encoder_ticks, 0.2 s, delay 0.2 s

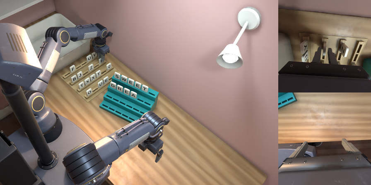R joints 4 -15 -8 126 -24 67 -3, 261 -320 282, 0 0 -100, 0 -100 0, 110. L joints 17 64 5 50 -27 63 -6, 630 355 65, 0 0 -100, -4 -100 0, 21. Torso joints 529. Base. Camera -168 -573 1342, 48 36 -80, 66 -75 6
2097,1878,1961,3480,1779,2805,2018,110,2242,2776,2103,2614,1742,2770,1985,21,529,0,0,2048

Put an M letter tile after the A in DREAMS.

2097,1878,1962,3480,1779,2805,2018,110,2250,2799,2102,2606,1742,2752,1980,0,529,0,0,2048
